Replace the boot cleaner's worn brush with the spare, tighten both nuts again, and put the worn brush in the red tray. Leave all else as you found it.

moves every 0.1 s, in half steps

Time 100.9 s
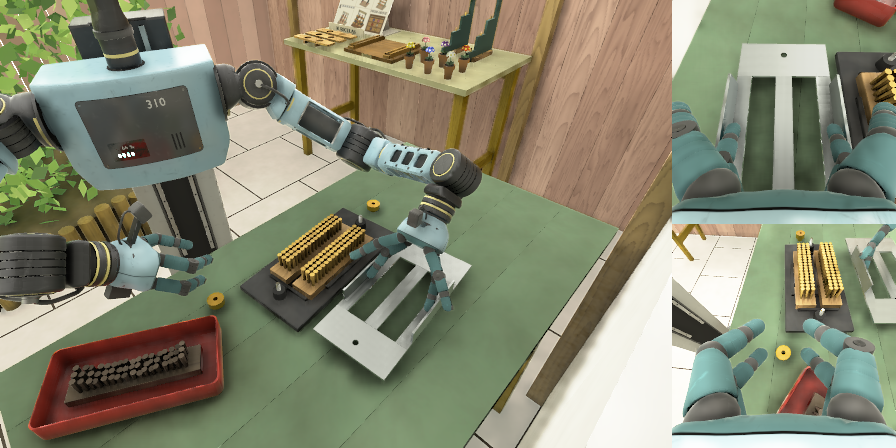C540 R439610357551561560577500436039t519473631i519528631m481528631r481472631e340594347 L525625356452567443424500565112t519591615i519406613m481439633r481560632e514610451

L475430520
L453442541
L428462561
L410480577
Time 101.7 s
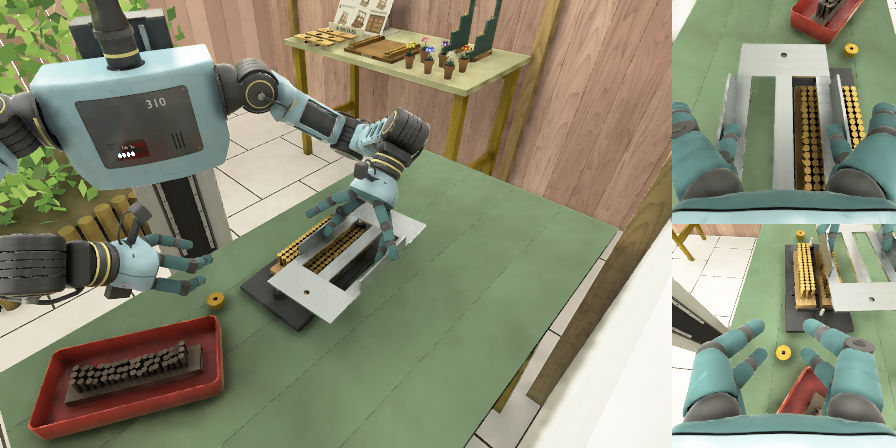C540 R439610357551561560577500436039t519473631i519528631m481528631r481472631e340594347 L503615375453567443423500564112t519591615i519406613m481439633r481560633e508615470

L419498569
L438504554
L457510536
L475512520
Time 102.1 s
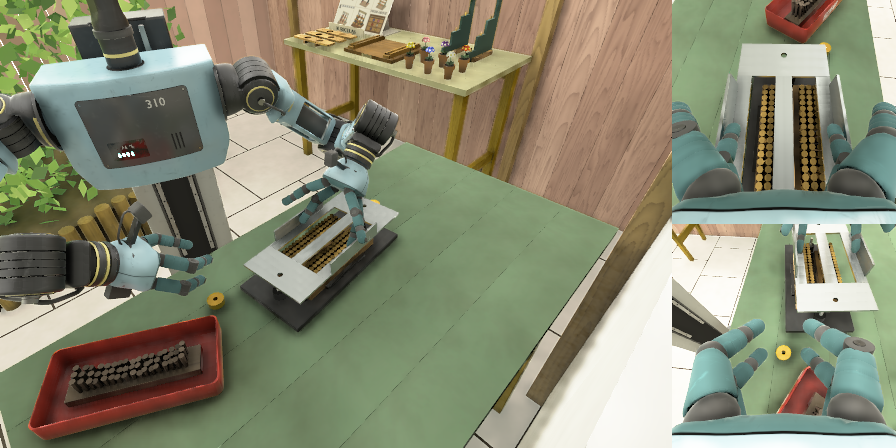C540 R439610357551561560577500436039t519473631i519528631m481528631r481472631e341594347 L492616385452567443423500564112t519591615i519406613m481439633r481560633e500620478

L488508511
L494504505
hold
hold
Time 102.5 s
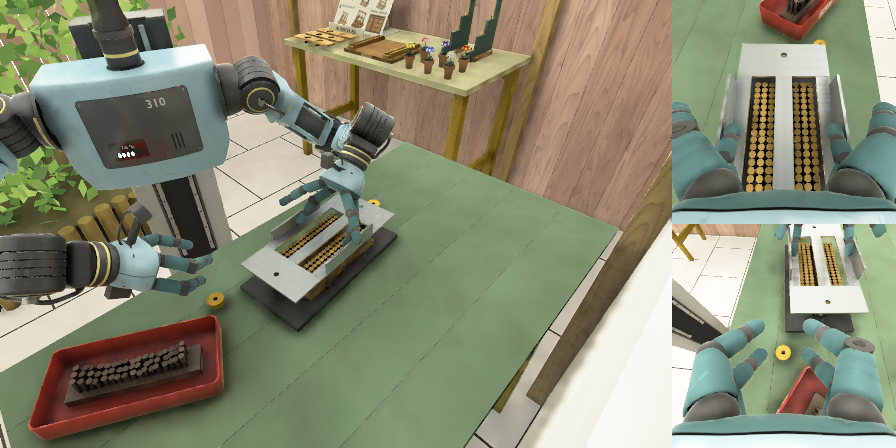C540 R439610357551561560577500436039t519473631i519528631m481528631r481472631e341594347 L491617386452567443424500565112t519591615i519406613m481439633r481560633e499620479

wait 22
L497498503
L497502503501500499500
L498506504
L498510504
L500510503
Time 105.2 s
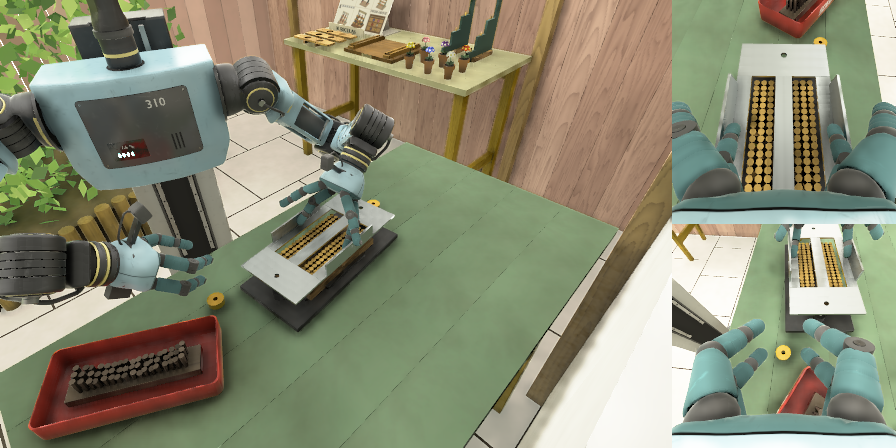C540 R439610357551561560577500436039t519473631i519528631m481528631r481472631e341594347 L491618386452567444424500565112t519591615i519406613m481439633r481560633e498621480

L499510501
L499510501
L497510503
L497510503
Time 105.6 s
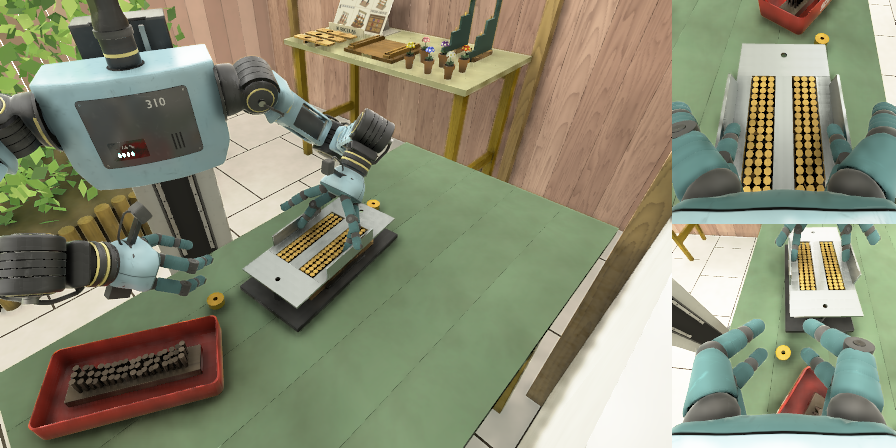C540 R439610357551561560576500436039t519473631i519528631m481528631r481472631e341594347 L491621386452567444424500565112t519591615i519406613m481439633r481560633e497621480

L497510503
L497510503
L499510501
L499510501
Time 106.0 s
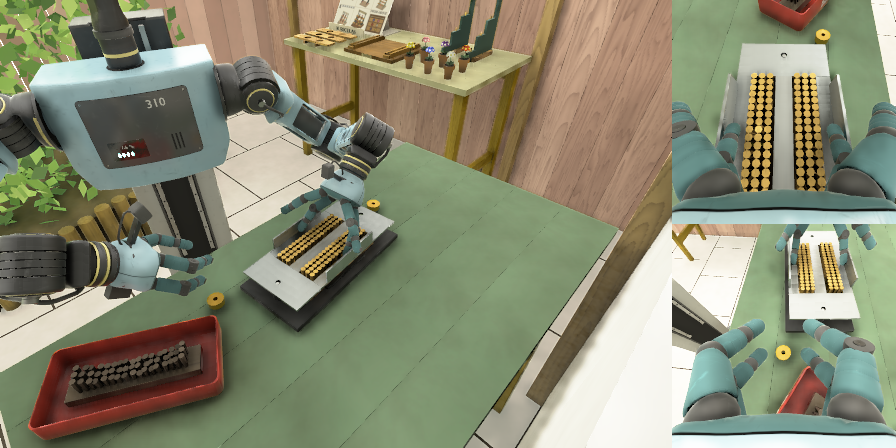C540 R439610357551561560577500436039t519473631i519528631m481528631r481472631e341594347 L491623386452567444424500565112t519591615i519406613m481439633r481560633e496622481

L499510501
L497510503
L497510503
L497510503
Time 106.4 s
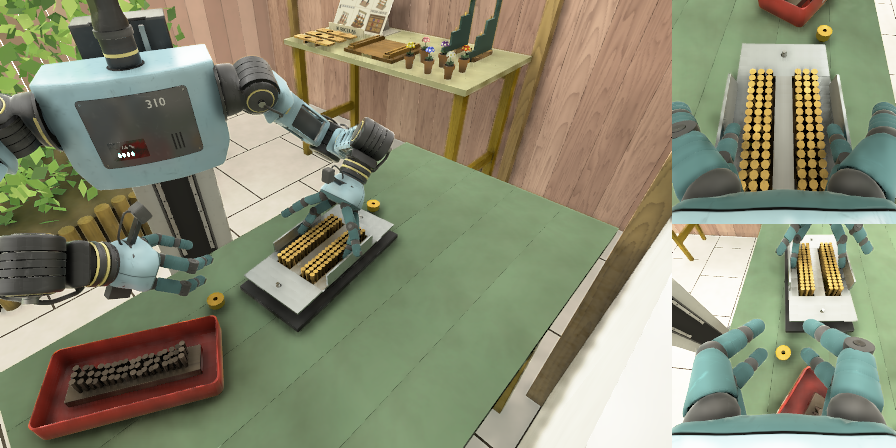C540 R439610357551561560577500436039t519473631i519528631m481528631r481472631e341594347 L491625386452567444424499565112t519591615i519406613m481439633r481560633e495622482

L499510501
L499508501
hold
hold
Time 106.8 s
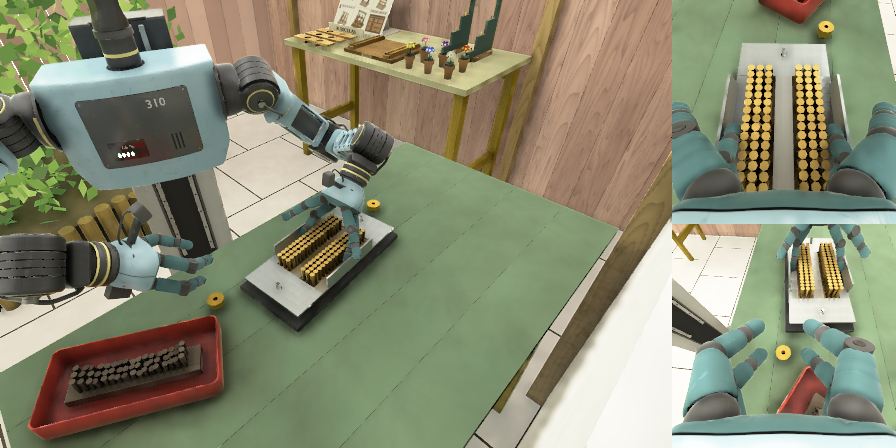C540 R439610357551561560576500436039t519473631i519528631m481528631r481472631e341594347 L491627386452567444424500565112t519591615i519406613m481439633r481560633e494623482

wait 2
Lm500466480r500534480
Lt500501499i500502502m500468482r500532482
Lt500494505i500509508m500476488r500524488
Lt500484512i500519514m500486494r500514495
Lt500477515i500525516m500493497r500507498
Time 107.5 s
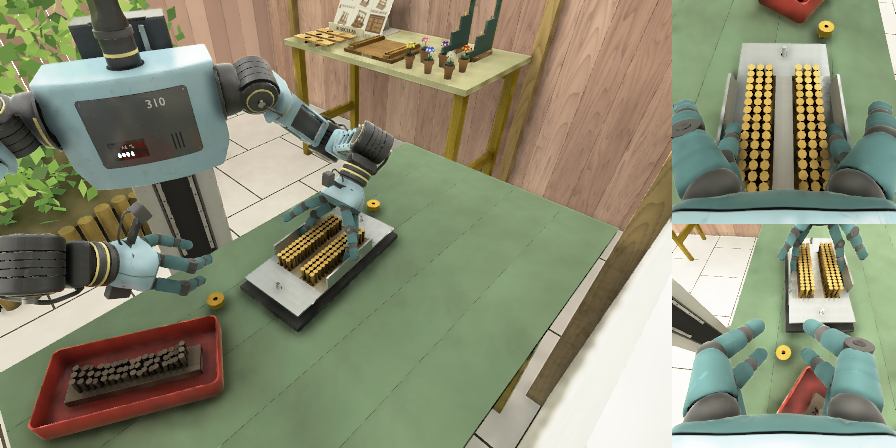C540 R439610357551561560576500436039t519473631i519528631m481528631r481472631e341594347 L491627386452567444424500565112t519586620i519413619m481439634r481560633e494623482

Lt500481511i500521512m500494498r500506499
Lm500494497r500506498
Lr500507498
Lm500492497r500508497
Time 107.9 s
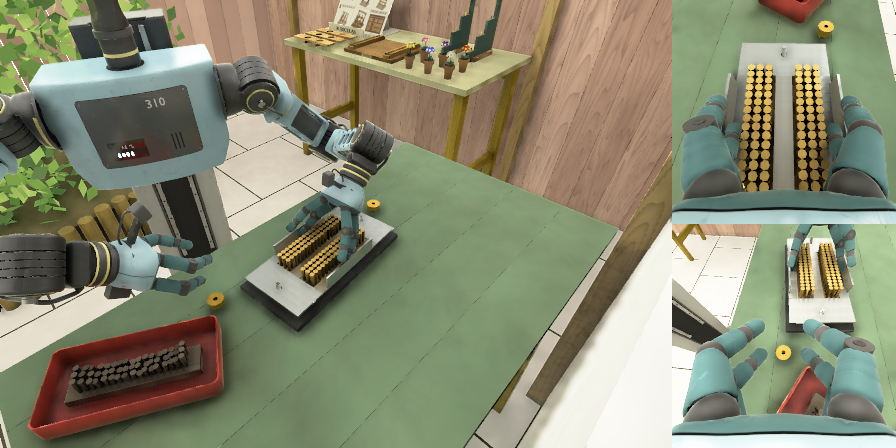C540 R439610357551561560577500436039t519473631i519528631m481528631r481472631e341594347 L491627386452567444424500565112t519567631i519433631m481440633r481560633e494623482

Rt500502500i500498500m500497500r500502500 Lt500497500i500504500m500494497r500506497
R499500501493496498500t500504500i500495500m500495500r500505500 L497492500t500494500i500506500m500499498r500501498
R500502503485490495500 L497480503r500501498
R501502504469474487500t500504499i500493498m500492498r500508498 L499460501t500495500i500504500m500501499r500499499
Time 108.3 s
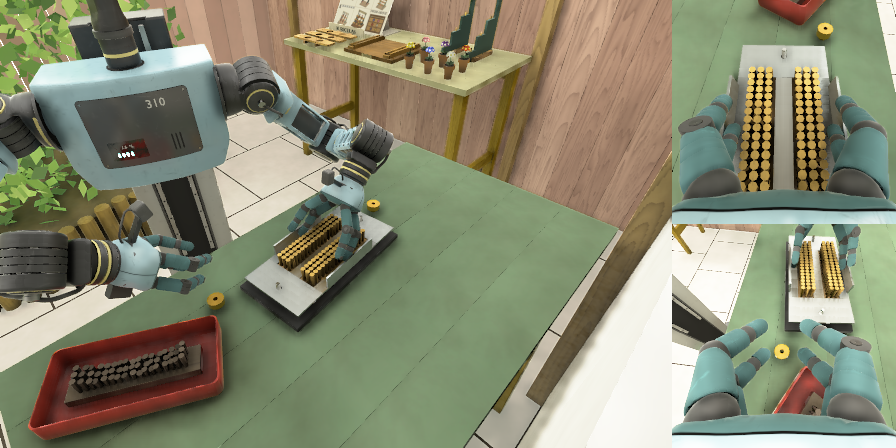C540 R440610357550564559579496438031t519476631i519524631m481523631r481476631e341594347 L491625386452567444424499565106t519561631i519439631m481440632r481560632e495622482

R503504506453458478500t499500500i500499500m500499500r500501500 L499442501t500496500i500504500m500502499r500498499
R502506509438438471500t500505499i500491498m500491498r500509498 L505430512506496497500t500495501i500507502m500506501r500494501
R502508509428422466500t500499501i500501501m500502501r500499501 L513426526513492496500t500486502i500522503m500522503r500479503
R502508509422410466500t500500501r500498501 L526444546528484496500t500500499i500500499m500500499r500501499
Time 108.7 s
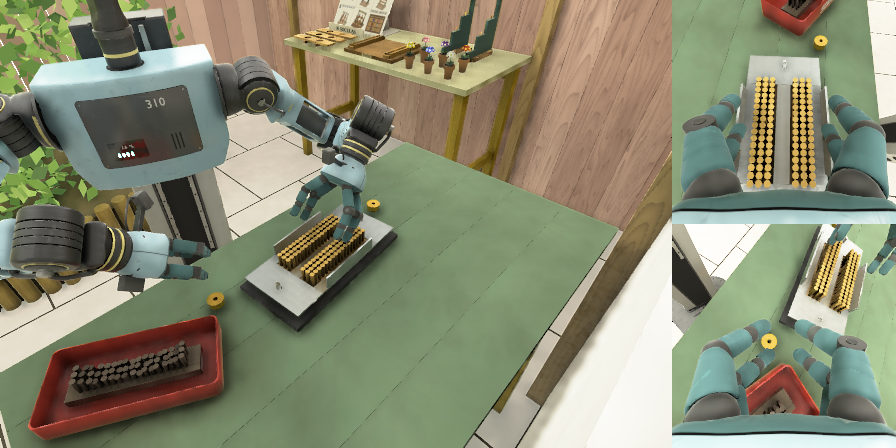C540 R440612358542576551591465477025t519478631i519519630m481519630r481481630e345592346 L493614389454571446422498562085t519551633i519451634m481451634r481550634e500619480

R504508510424402467500e534472493 L540470567541474497500t500503499i500496498r500504498
R504508510425398471500 L549492580551462496500e531438539
R504508510429394476500m500501500 L552504586557452497500m500495499e527420559
R502508509433390480500 L553508587558444495500e523410566
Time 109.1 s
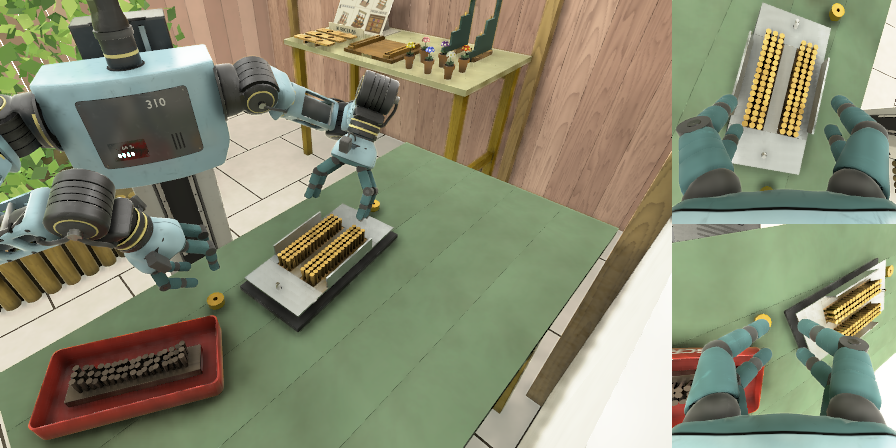C540 R441614359529589536577456547029t519477631i519522631m481522631r481478631e351588345 L502613402466585459410484541098t519557631i519443631m481443631r481557631e505610485

R502508509437386485500 L553510587557440494500e513418556
R502510509442384491500 L553510587556436490500e505434547
R504510510446382495500 L553512587553434487500e500444538
R504514510452380501500 L553512587550432484500e494460532
